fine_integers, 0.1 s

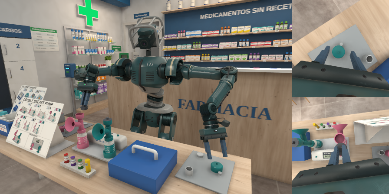R 507 -159 263, 46 7 -88, 14 -99 -1, 11. L 402 548 82, 34 30 -89, 67 -74 0, 66. Base. Camera 1165 629 522, -84 -49 -23, -50 87 -2
50702,-15946,26309,-30019,-2154,-7415,1142,40233,54789,8180,-27069,-10512,-6505,6554,0,0,0

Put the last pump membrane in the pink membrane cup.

51979,-15851,26209,-30024,-2150,-7414,36,40248,54789,8204,-27067,-10512,-6508,6554,-15,9,-2
